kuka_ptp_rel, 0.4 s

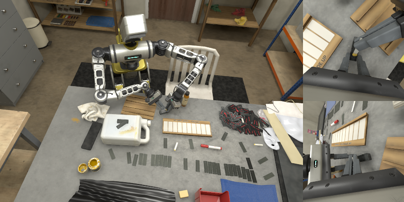R joints 71 10 -93 110 22 -66 121, 412 147 767, 58 54 -61, 7 -78 -63, 1. L joints 78 60 -87 111 -86 68 -38, 414 189 736, 3 -35 -94, -100 -8 0, 23. Torso joints 242. Base. Camera 1090 -158 1848, -56 18 -81, 25 97 4

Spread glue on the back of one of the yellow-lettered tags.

R: PTP_REL {A1 0.67, A2 5.60, A3 -0.55, A4 4.31, A5 0.14, A6 1.41, A7 -0.08}
R: GRIP(0.2)
L: GRIP(0.0)
